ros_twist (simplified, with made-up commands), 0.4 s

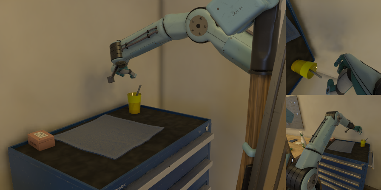R 916 403 183, 54 -62 -57, 75 66 0, 28, tips 17 17 109, 16 78 112, 6 43 77, -10 41 66, -21 39 59. Camera -412 508 449, 96 -12 -26, -13 -99 -1

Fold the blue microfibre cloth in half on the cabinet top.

twist: {linear: {x: 0.000, y: 0.000, z: 0.000}, angular: {x: 0.00, y: 0.00, z: 0.00}}
gripper: {position: 0.096}
thumb: {thumb_x: -0.003, thumb_y: -0.062, thumb_z: 0.023}
index: {index_x: 0.019, index_y: 0.049, index_z: 0.018}
middle: {middle_x: 0.003, middle_y: 0.135, middle_z: 0.097}
ring: {ring_x: 0.000, ring_y: 0.000, ring_z: 0.000}
little: {little_x: 0.000, little_y: 0.000, little_z: 0.000}
